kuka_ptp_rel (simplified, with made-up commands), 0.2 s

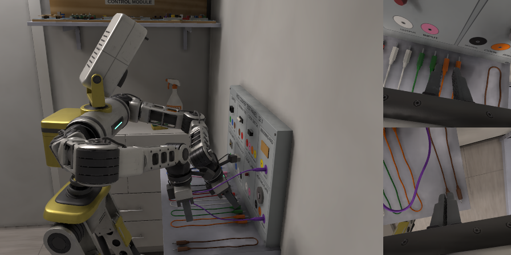R joints 115 54 -120 128 -93 68 -121, 382 -190 103, 19 5 -98, 23 -97 -1, 3. L joints 80 5 -92 87 45 -90 97, 518 -27 65, 56 13 -82, 23 -97 0, 20. Torso joints 419. Base. Camera 492 -1059 685, -11 94 -32, 99 12 1

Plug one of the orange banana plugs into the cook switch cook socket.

R: PTP_REL {A1 0.03, A2 -0.31, A3 -0.01, A4 0.06, A5 -0.23, A6 0.23, A7 0.37}
R: GRIP(5.8)
L: PTP_REL {A1 -0.84, A2 -0.36, A3 -0.58, A4 -1.42, A5 -0.73, A6 0.97, A7 -0.34}
